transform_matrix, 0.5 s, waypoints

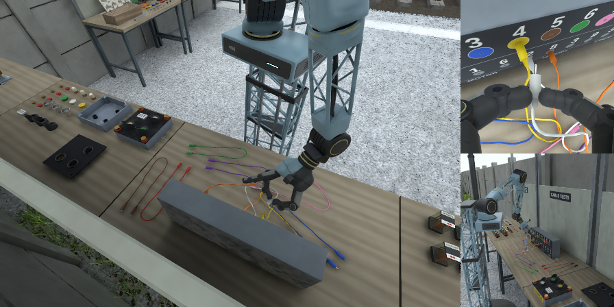R 467 408 193, 58 -17 -79, -9 -98 15, 6, tips 0 -18 159, 30 105 172, 0 11 161, -30 94 176. Camera 778 549 855, -43 -46 -78, -71 71 -3
matrix: 0.808 -0.088 0.583 0.467 0.018 -0.985 -0.174 0.408 0.589 0.151 -0.794 0.193; gripper: 0.006; thumb: 0.000 -0.018 0.159; index: 0.030 0.105 0.172; middle: 0.000 0.011 0.161; ring: -0.030 0.094 0.176

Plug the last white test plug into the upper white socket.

matrix: 0.775 0.148 0.614 0.456 0.219 -0.975 -0.042 0.505 0.592 0.167 -0.788 0.164; gripper: 0.000; thumb: 0.000 -0.001 0.148; index: 0.030 0.108 0.170; middle: 0.000 -0.015 0.143
